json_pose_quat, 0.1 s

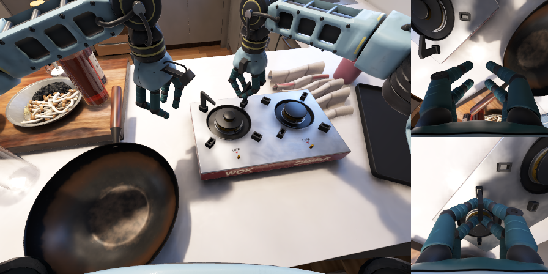R 569 -118 136, 0 -2 -100, -58 -81 1, 1, tips 19 -7 130, 19 10 130, -19 9 130, -19 -7 130. L 444 99 197, 1 -1 -100, -86 52 -1, 21, tips 19 18 131, 19 -18 131, -19 -18 131, -19 18 131. Base. Head 0 55. Camera 127 0 523, 57 0 -82, 0 -100 0
{"right": {"position": [0.569, -0.118, 0.136], "rotation": [0.009, 0.952, -0.306, 0.004], "gripper": 0.001, "thumb": [0.019, -0.007, 0.130], "index": [0.019, 0.010, 0.130], "middle": [-0.019, 0.009, 0.130], "ring": [-0.019, -0.007, 0.130]}, "left": {"position": [0.444, 0.099, 0.197], "rotation": [0.000, 0.491, -0.871, 0.007], "gripper": 0.021, "thumb": [0.019, 0.018, 0.131], "index": [0.019, -0.018, 0.131], "middle": [-0.019, -0.018, 0.131], "ring": [-0.019, 0.018, 0.131]}, "base": [0.000, 0.000, 0.000], "head": [0.001, 0.960]}

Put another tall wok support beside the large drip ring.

{"right": {"position": [0.569, -0.118, 0.130], "rotation": [0.008, 0.952, -0.305, 0.004], "gripper": 0.000, "thumb": [0.019, 0.018, 0.115], "index": [0.019, -0.033, 0.092], "middle": [-0.019, -0.033, 0.089], "ring": [-0.019, 0.034, 0.093]}, "left": {"index": [0.019, -0.019, 0.131]}}
